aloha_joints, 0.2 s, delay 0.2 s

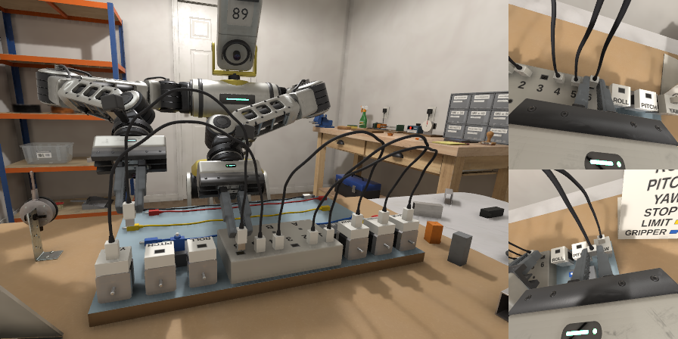R joints 93 58 -102 107 -135 50 65, 586 -253 140, 76 6 -64, 7 -100 -1, 15. L joints 91 -10 -109 61 -132 66 93, 617 -89 100, 76 5 -64, 7 -100 1, 15. Torso joints 313. Base. Camera 1002 -168 285, -94 25 -22, 25 97 3
[1.590, -0.173, -1.911, 1.060, -2.305, 1.158, 1.615, 0.13, 1.630, 1.013, -1.778, 1.865, -2.362, 0.875, 1.132, 0.13, 0.313, 0.000, 0.000, 0.000]

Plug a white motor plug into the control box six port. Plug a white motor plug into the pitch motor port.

[1.568, -0.181, -1.922, 1.044, -2.321, 1.145, 1.625, 0.00, 1.630, 1.013, -1.778, 1.864, -2.362, 0.874, 1.132, 0.00, 0.313, 0.000, 0.000, 0.000]
